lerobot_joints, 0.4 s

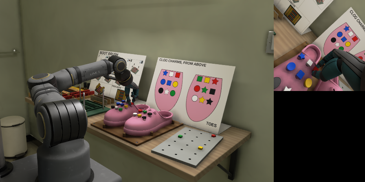R joints -80 85 -100 90 93 64 -12, 548 242 92, 1 0 -100, 100 0 1, 3, tips 13 27 104, 13 47 106, 6 38 53. Torso joints 531. Base. Camera -238 -530 420, 71 67 -24, 69 -72 3
{"j1.pos": -80.5, "j2.pos": 85.3, "j3.pos": -100.3, "j4.pos": 90.3, "j5.pos": 92.7, "j6.pos": 63.8, "j7.pos": -11.8, "grip.pos": 3, "thumb_x.pos": 13.0, "thumb_y.pos": 27.2, "thumb_z.pos": 104.3, "index_x.pos": 13.4, "index_y.pos": 47.4, "index_z.pos": 105.6, "middle_x.pos": 5.8, "middle_y.pos": 37.6, "middle_z.pos": 53.2, "t1.pos": 531.1, "forward.pos": 0.0, "left.pos": 0.0, "turn_left.pos": 0.0}

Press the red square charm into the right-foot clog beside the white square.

{"j1.pos": -80.6, "j2.pos": 86.2, "j3.pos": -98.8, "j4.pos": 90.6, "j5.pos": 93.5, "j6.pos": 62.5, "j7.pos": -12.0, "grip.pos": 0, "thumb_x.pos": 16.1, "thumb_y.pos": 51.8, "thumb_z.pos": 94.3, "index_x.pos": 18.2, "index_y.pos": 24.5, "index_z.pos": 94.1, "middle_x.pos": 5.8, "middle_y.pos": 37.6, "middle_z.pos": 53.1, "t1.pos": 530.6, "forward.pos": 0.0, "left.pos": 0.0, "turn_left.pos": 0.0}
